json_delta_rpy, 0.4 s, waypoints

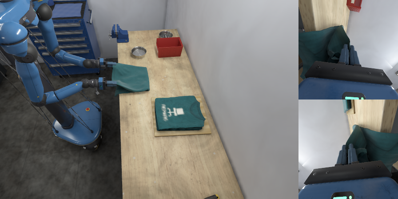R 497 -125 984, 99 -2 -13, -13 0 -99, 9. L 503 94 984, 99 -3 -13, 13 0 99, 7. Base. Camera 603 -1023 1991, 11 57 -81, 99 -15 3

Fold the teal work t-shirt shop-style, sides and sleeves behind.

{"right": {"position": {"x": -7.8, "y": 3.2, "z": -17.7}, "rotation": {"roll": -0.1, "pitch": -3.2, "yaw": 0.0}}, "left": {"position": {"x": -8.3, "y": -2.5, "z": -17.7}, "rotation": {"roll": 0.1, "pitch": -2.9, "yaw": 0.1}, "grip": 0.07}, "base": {"forward": -0.5, "left": 0.0, "turn_left": 0.0}}
